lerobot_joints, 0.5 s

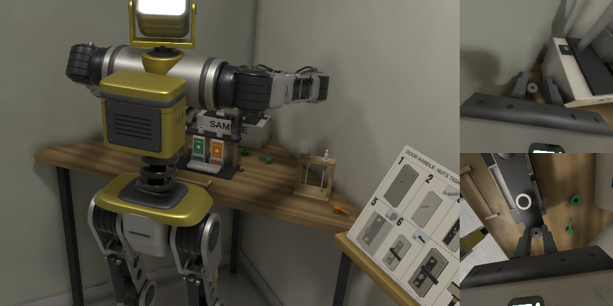R joints 77 25 -93 90 78 -82 164, 452 -75 134, 0 0 -100, 99 -13 0, 22. L joints 59 22 -91 45 2 -9 -100, 696 175 51, 82 -24 -51, -28 -96 0, 32. Torso joints 475. Base. Camera -1036 -500 848, 85 26 -45, 31 -95 5
{"right_j1.pos": 77.4, "right_j2.pos": 24.6, "right_j3.pos": -92.9, "right_j4.pos": 90.3, "right_j5.pos": 78.3, "right_j6.pos": -82.2, "right_j7.pos": 164.2, "right_grip.pos": 20, "left_j1.pos": 58.8, "left_j2.pos": 22.3, "left_j3.pos": -90.7, "left_j4.pos": 44.8, "left_j5.pos": 2.1, "left_j6.pos": -8.6, "left_j7.pos": -100.0, "left_grip.pos": 29, "t1.pos": 475.3, "forward.pos": 0.0, "left.pos": 0.0, "turn_left.pos": 0.0}

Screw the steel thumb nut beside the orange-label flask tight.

{"right_j1.pos": 77.7, "right_j2.pos": 24.6, "right_j3.pos": -93.6, "right_j4.pos": 90.5, "right_j5.pos": 78.5, "right_j6.pos": -81.6, "right_j7.pos": 139.8, "right_grip.pos": 34, "left_j1.pos": 58.9, "left_j2.pos": 22.3, "left_j3.pos": -90.7, "left_j4.pos": 44.8, "left_j5.pos": 2.2, "left_j6.pos": -8.6, "left_j7.pos": -100.0, "left_grip.pos": 29, "t1.pos": 475.3, "forward.pos": 0.0, "left.pos": -0.1, "turn_left.pos": 0.0}
